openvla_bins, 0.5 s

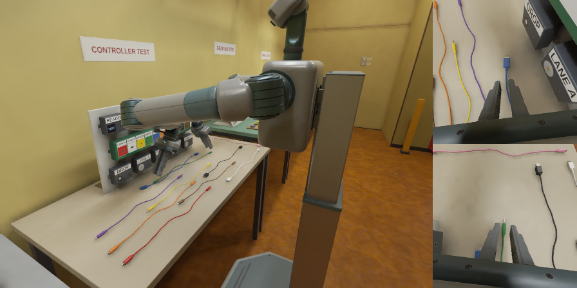R -47 14 1421, 33 68 65, 75 23 -62, 23. L -285 140 1077, -31 95 -7, -79 -22 58, 18. Base. Camera 564, 1 -94 -35

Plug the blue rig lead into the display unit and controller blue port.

130 147 138 129 112 124 46 113 151 128 128 98 117 36 128 128 128
